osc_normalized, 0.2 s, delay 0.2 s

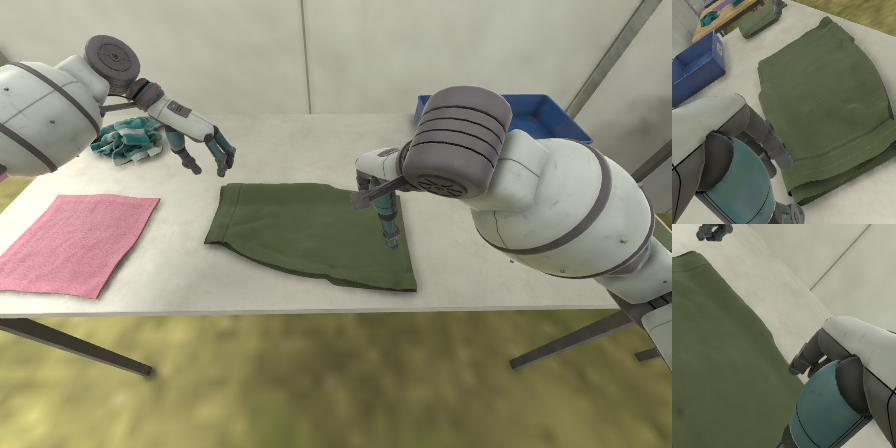R 558 -76 152, 2 -7 -100, 95 31 0, 78, tips 21 -9 153, 21 123 155, 8 54 93. L 754 315 93, -5 0 -100, 2 100 0, 41, tips 21 -27 153, 30 -89 155, 6 -89 155. Base. Head 0 52. Camera 226 0 536, 62 0 -78, 0 -100 0

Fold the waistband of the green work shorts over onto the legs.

[0.026, 0.234, -0.010, -0.092, -0.030, -0.050, -0.15, 0.000, 0.016, 0.002, 0.001, -0.010, 0.000, 0.000, 0.000, 0.000, 0.016, -0.013, -0.001, 0.001, 0.047, -0.037, 0.28, 0.000, 0.000, 0.000, 0.000, 0.000, 0.000, 0.000, 0.000, 0.000, 0.000, 0.000, 0.000, 0.000, 0.000]
